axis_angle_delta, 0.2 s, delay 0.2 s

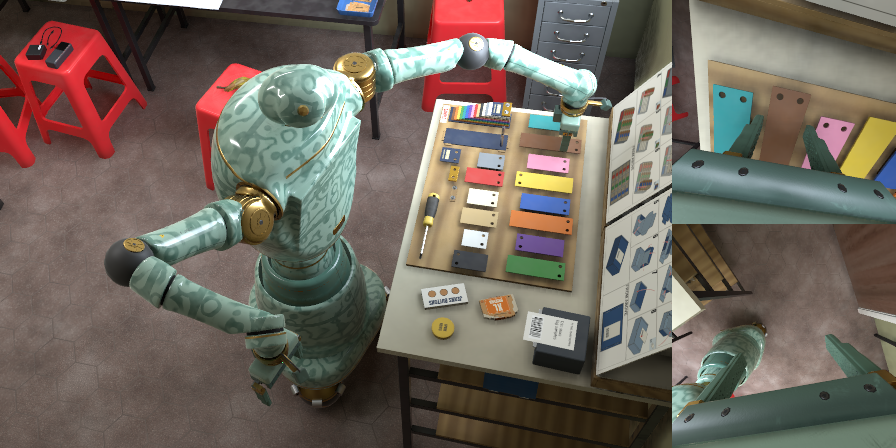R 317 -474 228, 0 0 -100, 0 -100 0, 110. L 557 561 45, -1 0 -100, 28 -96 -1, 56. Base. Camera 871 -901 1701, -36 45 -82, 85 51 -9

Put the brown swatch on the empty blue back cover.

right position: 0.0 0.0 0.0
left position: 0.1 0.0 -1.3; rotation: 0.25 -0.58 0.77 0.1
base: 0.0 0.0 0.0
